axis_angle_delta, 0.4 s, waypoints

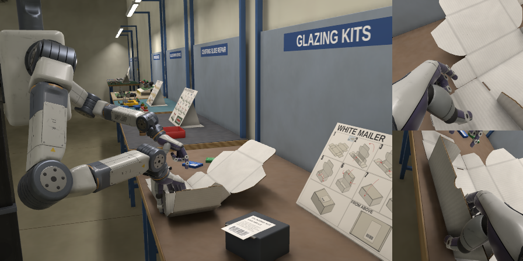R 377 -225 15, 3 1 -100, 81 59 3, 57, tips 17 13 124, 21 90 125, 4 79 124, -12 80 121, -27 82 109. L 523 5 68, -17 -39 -90, -92 38 1, 49, tips 15 -3 124, 15 -91 125, 6 -44 74, -10 -40 66, -21 -39 59. Base. Camera -102 -1285 480, 48 86 -18, 87 -49 -3

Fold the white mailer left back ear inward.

right position: -0.2 -0.3 -1.5; rotation: -0.41 0.89 0.19 2.0; gripper: 5.7; thumb: -0.2 0.0 0.1; index: 0.0 -0.3 0.1; middle: 0.0 0.4 0.1; ring: 0.0 0.0 0.0; little: 0.0 0.1 0.0
left position: 5.5 1.4 -4.7; rotation: -0.71 0.26 -0.65 6.3; gripper: 5.0; thumb: 0.0 0.0 0.0; index: 0.0 0.0 0.0; middle: 0.0 0.0 0.0; ring: 0.0 0.0 0.0; little: 0.0 0.1 0.0
base: 0.0 0.0 0.0
